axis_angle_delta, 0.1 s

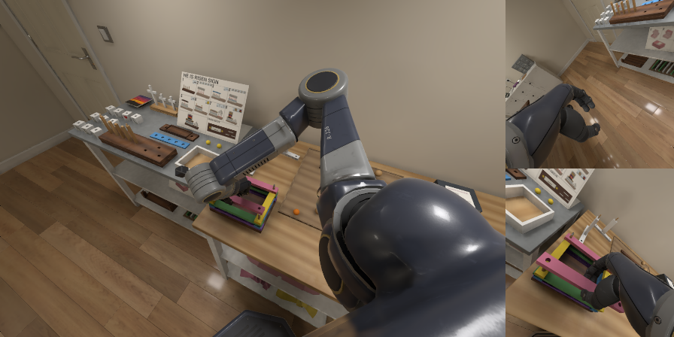R 433 -197 137, 0 0 -100, 50 -87 0, 19, tips 15 29 124, 23 63 126, 7 63 125, -10 43 55, -22 42 51. L 386 411 251, 0 0 -100, -99 -17 0, 32, tips 15 -23 124, 23 -70 125, 7 -70 125, -10 -40 66, -22 -39 59. Base. Head -34 46. Camera 99 -45 650, 57 -39 -72, -56 -83 0

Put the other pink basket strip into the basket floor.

right position: 0.0 0.0 -0.1; rotation: 0.16 -0.99 0.02 0.3; gripper: 0.4; thumb: 0.3 2.0 -0.6; index: -0.2 -1.1 -0.3; middle: -0.1 -0.9 -0.4; ring: 0.0 0.0 0.0; little: 0.0 0.0 0.0
left rotation: 0.53 0.85 0.01 0.1; gripper: 3.2; thumb: 0.0 0.0 0.0; index: 0.0 0.0 0.0; middle: 0.0 0.0 0.0; ring: 0.0 0.0 0.0; little: 0.1 0.0 -0.1
base: 0.0 0.0 0.0
